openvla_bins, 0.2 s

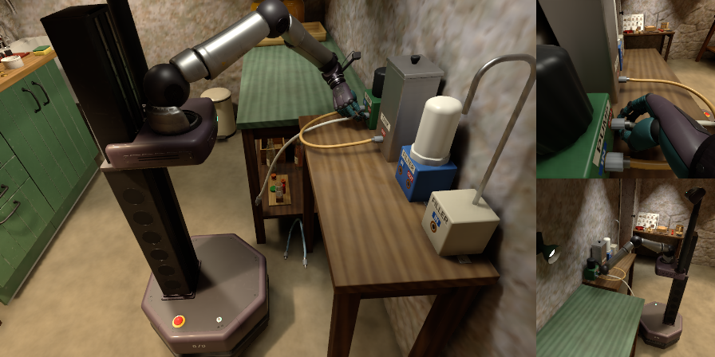R 336 -227 1144, 65 68 34, -25 62 -75, 7, tips 14 39 123, 28 65 127, 6 56 125, -11 43 55, -22 42 51. Base. Camera 1402, -7 -78 -62

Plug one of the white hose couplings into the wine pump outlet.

128 128 128 128 128 128 0 128 128 128 128 128 128 128 128 128 128 128 128 128 128 128 128 128 128
